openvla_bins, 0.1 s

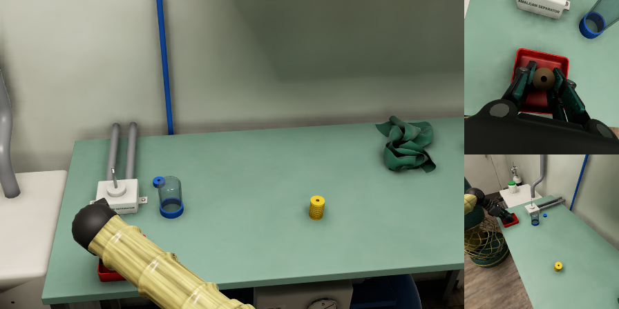R -242 212 1176, 0 35 94, 100 0 0, 31. Camera 1824, 0 -79 -61

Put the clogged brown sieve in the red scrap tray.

128 128 128 128 128 128 104
